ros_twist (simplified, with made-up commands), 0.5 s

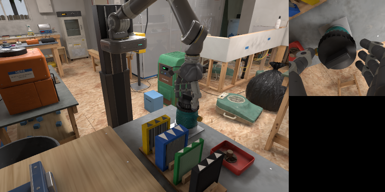R 719 -36 169, 0 0 -100, -89 46 0, 104, tips 0 -65 176, 30 61 178, 0 63 178, -30 61 178. Camera 1155 -592 536, -73 52 -45, 59 80 -4

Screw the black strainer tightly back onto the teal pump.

twist: {linear: {x: -0.001, y: 0.001, z: 0.001}, angular: {x: 0.01, y: -0.01, z: 0.65}}
gripper: {position: 0.104}
thumb: {thumb_x: 0.000, thumb_y: 0.000, thumb_z: 0.000}
index: {index_x: 0.000, index_y: 0.000, index_z: 0.000}
middle: {middle_x: 0.000, middle_y: 0.000, middle_z: 0.000}
ring: {ring_x: 0.000, ring_y: 0.000, ring_z: 0.000}
